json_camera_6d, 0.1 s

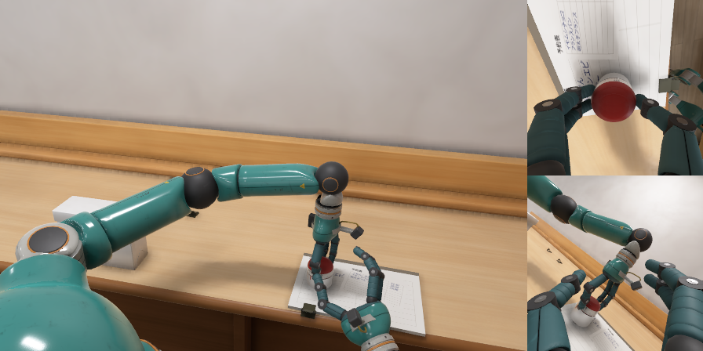R 150 184 804, -31 -73 61, 78 -56 -27, 84, tips 0 -51 146, 12 50 146, -12 50 146. L 139 217 976, -3 90 43, -45 37 -81, 53, tips 0 35 145, 12 -34 146, -12 -37 147. Camera 671, 2 -90 -43
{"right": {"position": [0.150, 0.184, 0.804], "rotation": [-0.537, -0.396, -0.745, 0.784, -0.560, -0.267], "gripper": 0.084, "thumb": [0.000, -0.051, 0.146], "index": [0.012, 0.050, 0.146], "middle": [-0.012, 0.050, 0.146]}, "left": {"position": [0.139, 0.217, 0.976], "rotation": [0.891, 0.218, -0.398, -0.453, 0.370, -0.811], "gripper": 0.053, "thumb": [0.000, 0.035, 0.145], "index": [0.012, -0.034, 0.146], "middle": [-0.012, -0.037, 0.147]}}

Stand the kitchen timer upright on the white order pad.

{"right": {"position": [0.150, 0.184, 0.805], "rotation": [-0.537, -0.396, -0.745, 0.785, -0.559, -0.268], "gripper": 0.084, "thumb": [0.000, -0.051, 0.146], "index": [0.012, 0.050, 0.146], "middle": [-0.012, 0.050, 0.146]}, "left": {"position": [0.139, 0.222, 0.978], "rotation": [0.891, 0.219, -0.398, -0.454, 0.371, -0.810], "gripper": 0.038, "thumb": [0.000, 0.017, 0.141], "index": [0.012, -0.020, 0.144], "middle": [-0.012, -0.022, 0.144]}}
